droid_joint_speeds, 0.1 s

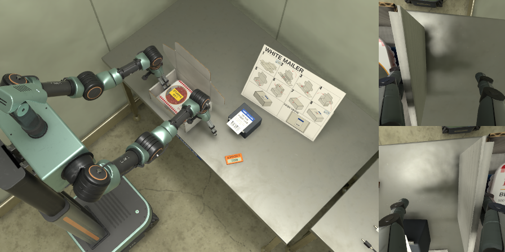R joints 45 -8 39 -10 -83 -83, 636 -171 861, 3 -7 -100, 0 100 -7, 126, tips 0 -75 145, 12 74 146, -12 74 146. L joints 44 -9 40 -11 -83 -82, 635 166 860, 4 7 -100, -1 100 7, 126, tips 0 76 145, 12 -74 146, -12 -75 146. Torso joints 808. Base. Camera 97 -760 2672, 24 32 -92, 74 -67 -4

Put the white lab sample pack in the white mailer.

[-0.01, 0.02, 0.01, 0.01, -0.01, -0.01, 0.00, 0.000, 0.000, 0.000, 0.000, 0.000, 0.000, 0.000, 0.000, 0.000, 0.01, 0.02, -0.02, 0.01, 0.01, -0.01, 0.00, 0.000, 0.000, 0.000, 0.000, 0.000, 0.000, 0.000, 0.000, 0.000, 0.000, 0.000, 0.000, 0.00]
